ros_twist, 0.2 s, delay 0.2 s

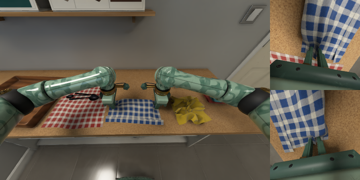R 489 -122 834, 0 2 -100, 100 -1 0, 15. L 491 124 834, 1 0 -100, -100 0 -1, 15. Base. Head 0 46. Camera 194 0 1265, 70 0 -72, 0 -100 0

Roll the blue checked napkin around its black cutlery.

right_twist: {linear: {x: 0.000, y: 0.000, z: 0.003}, angular: {x: 0.00, y: 0.00, z: 0.00}}
right_gripper: {position: 0.010}
left_twist: {linear: {x: 0.000, y: 0.000, z: -0.002}, angular: {x: 0.00, y: 0.00, z: 0.00}}
left_gripper: {position: 0.010}
cmd_vel: {linear: {x: 0.000, y: 0.000}, angular: {z: 0.00}}
head: {pan: 0.00, tilt: 0.00}
